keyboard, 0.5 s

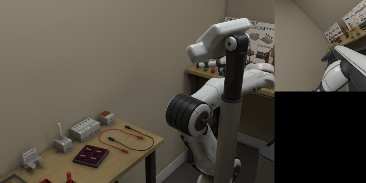R 287 570 1371, -82 18 54, 57 11 82, 97, tips 21 -16 175, 22 143 178, 9 62 112, -15 56 96, -31 54 92. Camera 1006, -1 46 89, 100 3 0

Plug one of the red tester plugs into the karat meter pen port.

> a9 f11 w13 i1 q7 l2 x18 thumb 0 14 1 index -1 -18 2 middle 0 0 -6 ring 1 0 -2 little 1 2 -6
